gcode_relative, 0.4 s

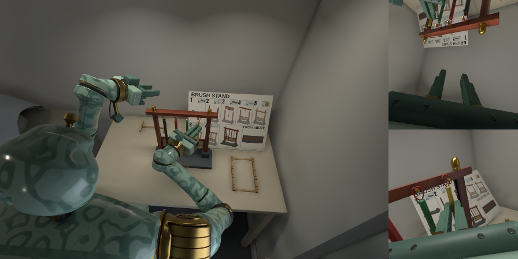R 557 -244 254, 82 -57 -1, -57 -82 0, 8. L 532 -83 462, 69 -54 -47, 62 78 1, 30. Base. Camera -23 -257 893, 67 3 -74, 6 -100 2

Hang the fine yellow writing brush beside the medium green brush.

T1 G91 G1 X2.3 Y-0.3 Z-2.8 A0.0 B0.0 C0.0 S0.0
